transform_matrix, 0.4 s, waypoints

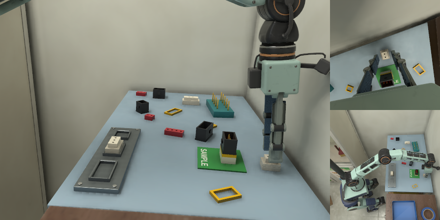R 696 -128 50, 10 -5 -99, -43 -90 0, 45. Base. Camera 306 -566 301, 31 90 -32, 95 -31 4
matrix: 0.896 -0.433 0.097 0.696 -0.430 -0.902 -0.049 -0.128 0.109 0.003 -0.994 0.050; gripper: 0.045
base: 0.000 0.000 0.000

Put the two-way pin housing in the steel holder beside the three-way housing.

matrix: 0.896 -0.432 0.098 0.696 -0.430 -0.902 -0.050 -0.127 0.110 0.003 -0.994 0.032
